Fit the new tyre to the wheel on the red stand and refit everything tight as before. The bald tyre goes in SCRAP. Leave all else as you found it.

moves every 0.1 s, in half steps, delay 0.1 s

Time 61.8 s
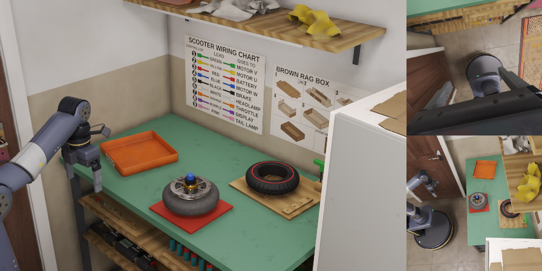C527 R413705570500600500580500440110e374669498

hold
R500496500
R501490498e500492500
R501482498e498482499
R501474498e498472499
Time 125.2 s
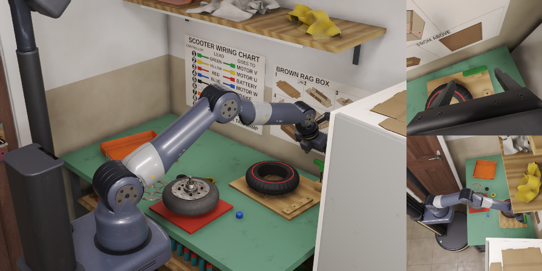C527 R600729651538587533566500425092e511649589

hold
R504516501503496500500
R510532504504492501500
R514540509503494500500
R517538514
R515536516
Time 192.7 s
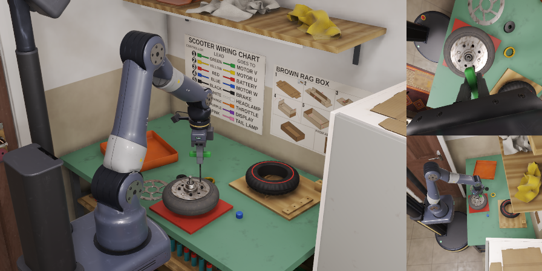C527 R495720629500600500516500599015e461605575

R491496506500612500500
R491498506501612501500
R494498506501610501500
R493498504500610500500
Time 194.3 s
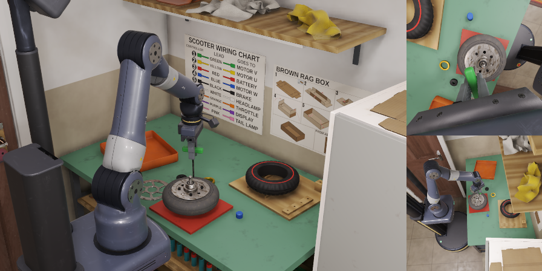C527 R489719635500600500466500406015e458606577

R493498504501608499500
R493498504500610500500
R494498506501612501500
R494498506501612501500
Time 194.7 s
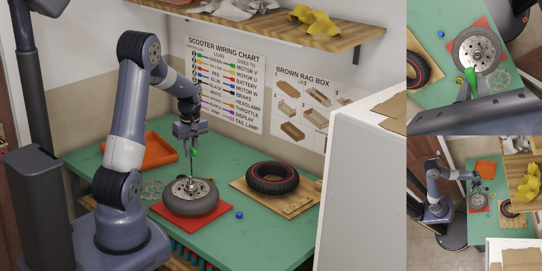C527 R487719636500600500404500472015e458606577

R493498504500602500500
R496498501500564500500
R499498499500524500500
hold
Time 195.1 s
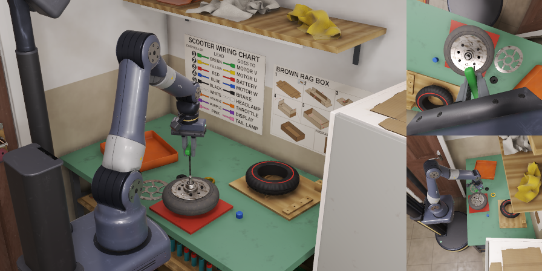C527 R487719637500600500402500520015e457606578

R500500497500500500500
hold
R499512499
R499522499
R500526497
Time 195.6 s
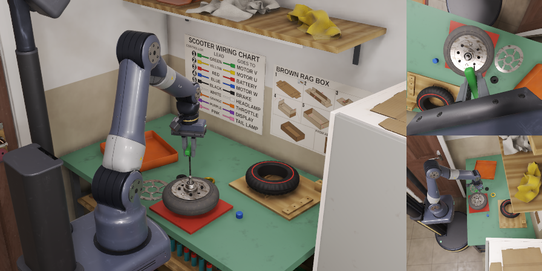C527 R486720637500600500402500521015e458606578

R501522499
R501518499
R499514499
R500508497
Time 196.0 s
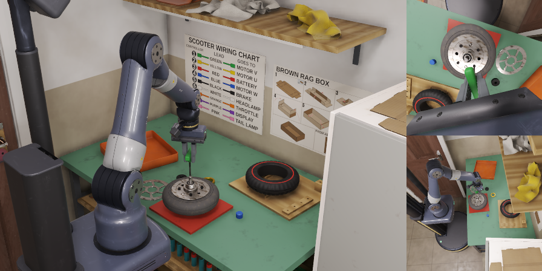C527 R486725637500600500402500521015e459608581

hold
hold
R499502499500450500500
R499502499500400500500
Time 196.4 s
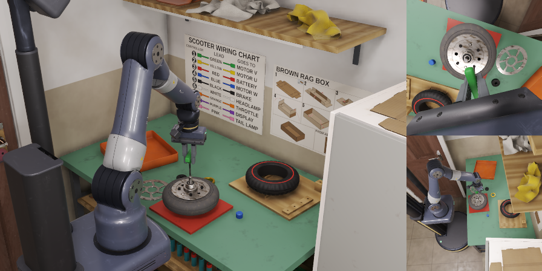C527 R486726637500600500402500521015e459608582

R499502499500384500500
R500502497500382500500
R500502497500378500500
R500502497500380500500
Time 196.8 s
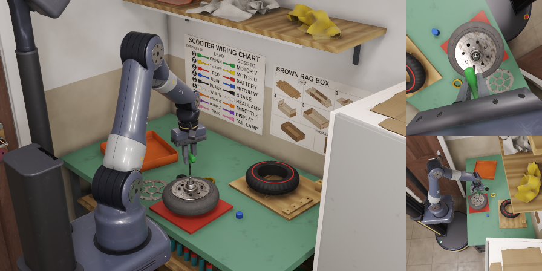C527 R486726637500600500417500444015e459608582

R499502499500380500500
R499502499500382500500
R500502497500382500500
R500502497500380500500
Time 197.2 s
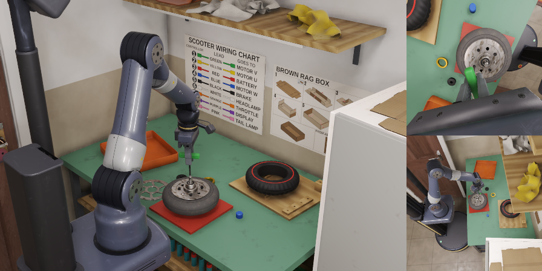C527 R486726637500600500491500400015e459608581

R500502497500378500500
R501502499499380499500
R501502499499382499500
R501502499499382499500
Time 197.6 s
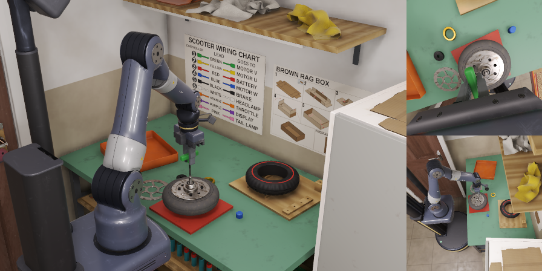C527 R486726637500600500572500431015e459608581

R501502499500380500500
R501502499500380500500
R501502499500382500500
R501502499500380500500
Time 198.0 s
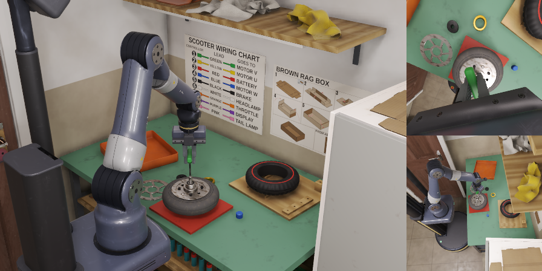C527 R486726637500600500599500512015e459608582

R501502499500380500500
R499502499501380499500
R499502499501380499500
R500502500500380500500
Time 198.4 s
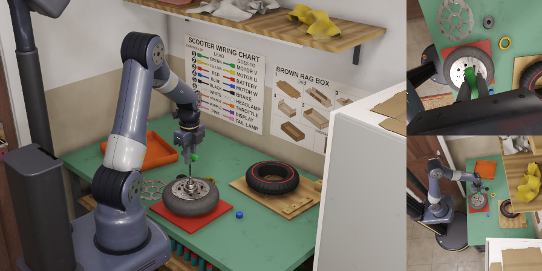C527 R487726637500600500553500585015e459608582

R500502500500382500500
R499502499500382500500
R499502499501380499500
R499502499500390500500
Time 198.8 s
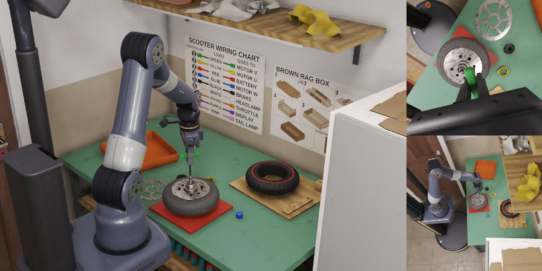C527 R487726637500600500467500595015e459608582

R501502499500430500500
R501502499500474500500
hold
hold
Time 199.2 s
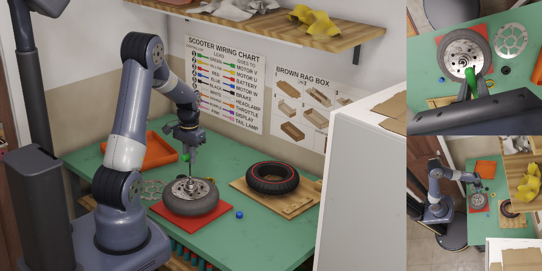C527 R487726637500600500424500565015e459608582

R500494497500506500500
R500488497500518500500
R500490497501556501500
R501496499501596501500
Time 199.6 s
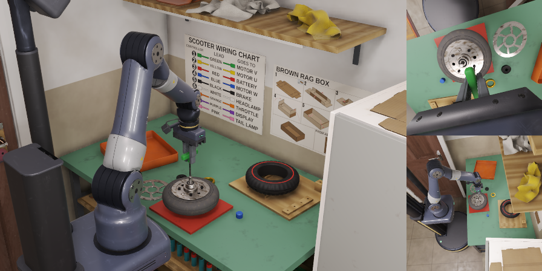C527 R486725637500600500428500569015e459608581

R501498499500612500500
R500498497500616500500
R500498497500618500500
R500498497500618500500
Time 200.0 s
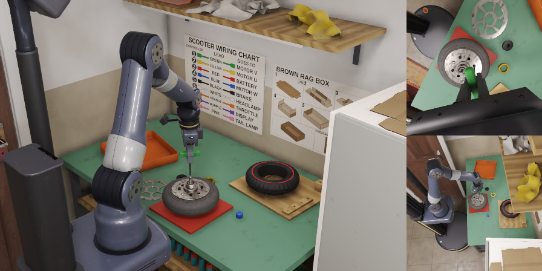C527 R487724637500600500498500600015e459607581

R500500497500618500500
R499500499500616500500
R499500499501616501500
R500498497501618501500
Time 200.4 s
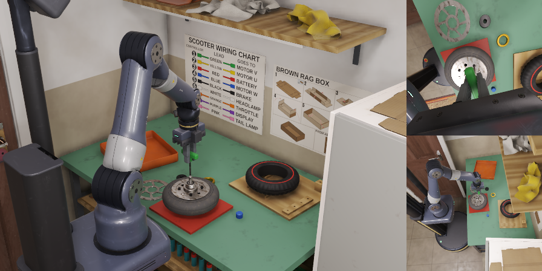C527 R487724637500600500576500565015e459607581

R500498497501618501500
R499498499500616500500
R499498499500618500500
R500500497501620501500
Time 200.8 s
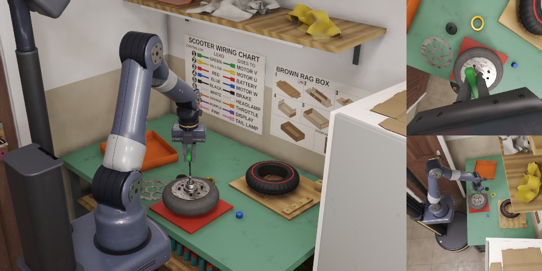C527 R486724637500600500599500484015e459607581

R500500497501620501500
R499498499501618501500
R500498500500616500500
R500498500500618500500
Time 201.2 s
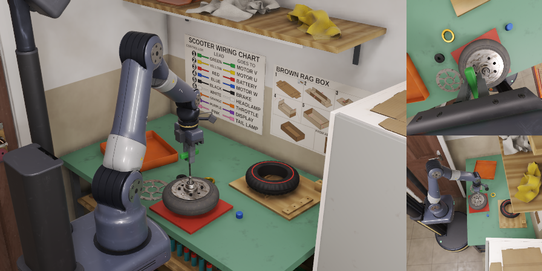C527 R486724637500600500549500413015e459607580

R500500500501616501500
R500500497501616501500
R500498497500618500500
R501498499500616500500
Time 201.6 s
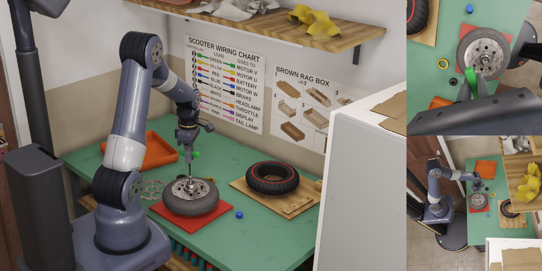C527 R486724637500600500464500407015e459607581

R500500500501618501500
R501502499501610501500
R501506499500570500500
R500510497
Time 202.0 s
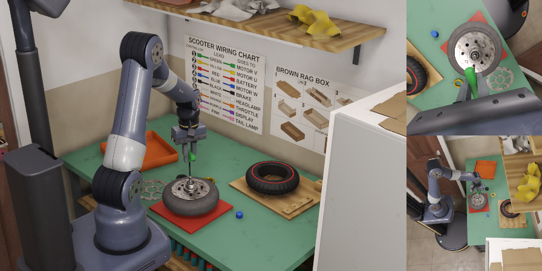C527 R486725637500600500406500467015e459608581

R499508499500496500500
R499502499500478500500
R499502499500440500500
R500502497500402500500
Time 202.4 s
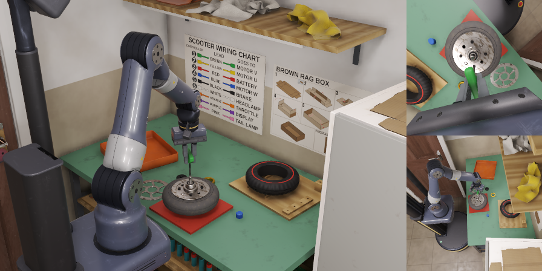C527 R486726637500600500404500470015e459608582

R500502497500384500500
R500502497500382500500
R500502497500380500500
R500502497500380500500
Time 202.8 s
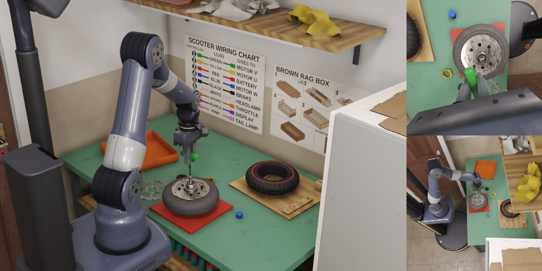C527 R486726637500600500453500412015e459608582

R500502497500380500500
R500502497500382500500
R500502497499382499500
R500502497499380499500
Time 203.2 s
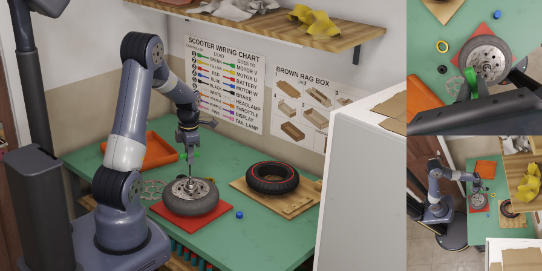C527 R486726637500600500548500412015e459608581

R500502497500380500500
R501502499500380500500
R501502499500380500500
R501502499499380499500
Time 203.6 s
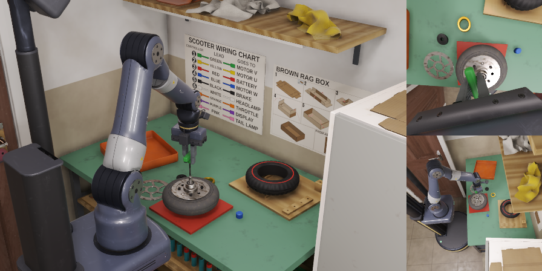C527 R486726637500600500596500471015e459608581

R500502497499380499500
R501502499500380500500
R501502499500382500500
R501502499500382500500
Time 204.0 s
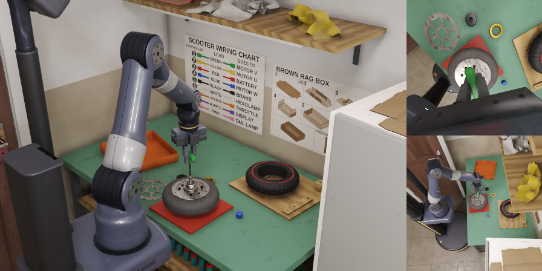C527 R487726637500600500583500555015e459608581

R499502499501380499500
R499502499501380499500
R500502500500382500500
R500502500500380500500
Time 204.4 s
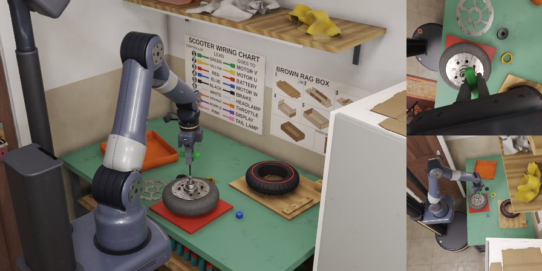C527 R487726637500600500511500599015e459608581

R499502499500380500500
R499502499501390499500
R499502499500430500500
R501502499500474500500
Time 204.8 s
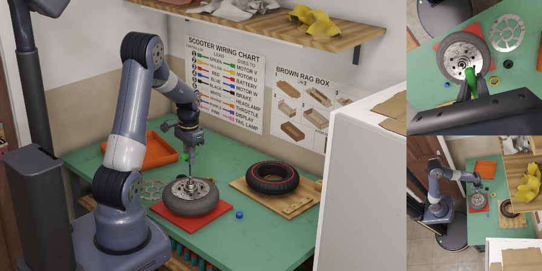C527 R486726637500600500432500573015e459608582

hold
hold
R500494497500504500500
R500488497500518500500
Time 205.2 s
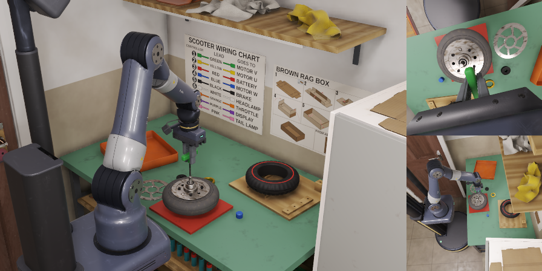C527 R487726637500600500424500565015e459608581

R500490497500556500500
R501496499500594500500
R501498499501612501500
R500498497501618501500
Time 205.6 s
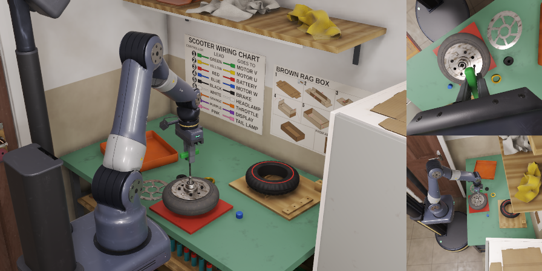C527 R487724637500600500455500589015e459608581

R500498497500616500500
R500500497500620500500
R499500499500618500500
R499498499500618500500
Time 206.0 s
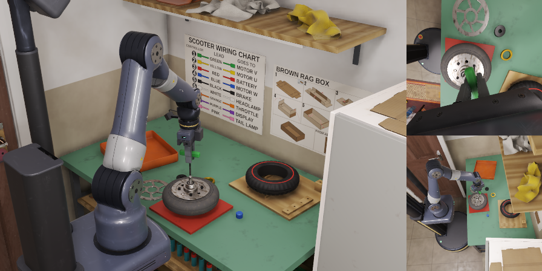C527 R487724637500600500541500591015e459607580

R500498497500616500500
R500498497501616501500
R500500497501618501500
R500500497500616500500
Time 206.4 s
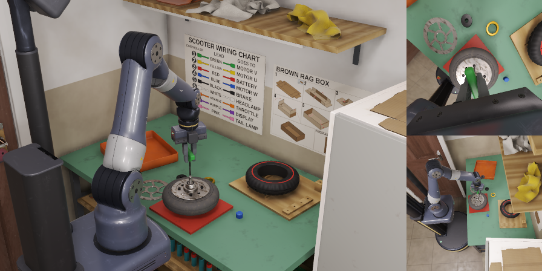C527 R486724637500600500597500526015e459607580

R499500499500618500500
R499498499501618501500
R499498499501618501500
R500498500501616501500
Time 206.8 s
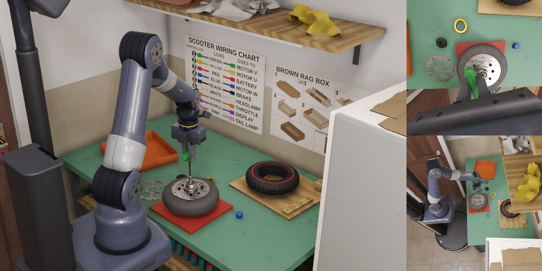C527 R486724637500600500581500442015e459607580

R500498500500616500500
R501500499500618500500
R500500497501616501500
R500498497501616501500
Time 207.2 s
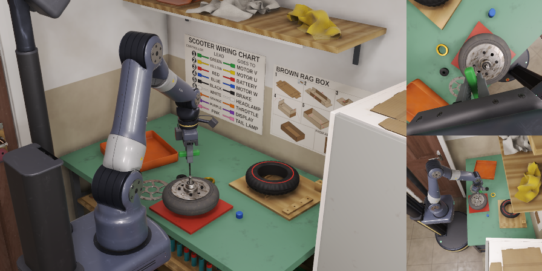C527 R486724637500600500507500400015e459607581

R500498500500618500500
R500500500500616500500
R501500499500618500500
R501502499500610500500
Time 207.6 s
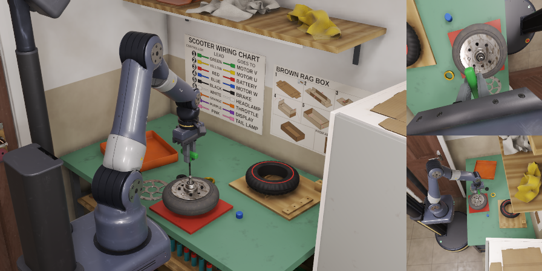C527 R486724637500600500428500431015e459607581

R501506499500568500500
R499510499
R499506499501496499500
R500504497500478500500
